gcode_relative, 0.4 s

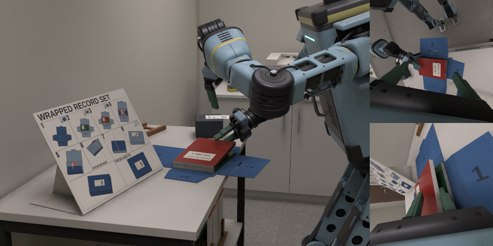R 417 -145 52, 81 33 -49, -23 -59 -77, 40. L 397 105 276, -19 -43 -88, 56 69 -46, 110. Base. Camera 423 1621 564, 6 -97 -24, -100 -6 -1

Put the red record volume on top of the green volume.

T1 G91 G1 X-5.3 Y-14.5 Z-2.8 A-1.3 B0.5 C0.0 S39.7
